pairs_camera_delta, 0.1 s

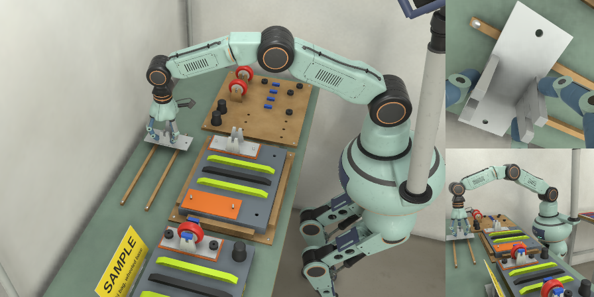R -187 -45 1555, -1 74 68, -30 64 -70, 58, tips 0 -50 146, 26 14 149, -27 15 149. Base. Camera 1074, 1 -73 -68

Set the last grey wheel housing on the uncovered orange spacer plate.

position x=+10 y=+0 z=-23 rotation rx=+0.2 ry=+8.2 rz=+7.5 grip=-15 thumb thumb_x=+0 thumb_y=+4 thumb_z=+0 index index_x=-7 index_y=-3 index_z=-2 middle middle_x=+7 middle_y=-3 middle_z=-2 | base forward=+0 left=+0 turn_left=+0.0
